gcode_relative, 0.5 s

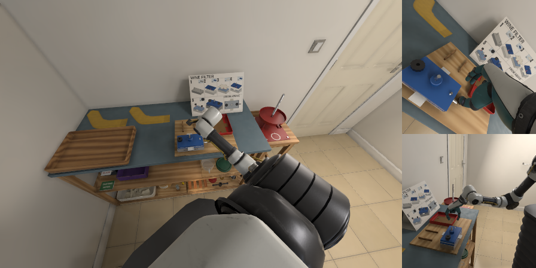R 454 -413 936, 0 0 -100, 90 -43 0, 44, tips 15 17 124, 24 76 125, 6 76 125, -10 40 66, -21 39 60. Base. Head -41 50. Camera 50 -55 1539, 49 -42 -77, -65 -76 0

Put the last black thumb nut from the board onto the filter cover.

G91 G1 X-20.1 Y-34.2 Z-55.6 A-0.2 B0.1 C6.5 S43.7
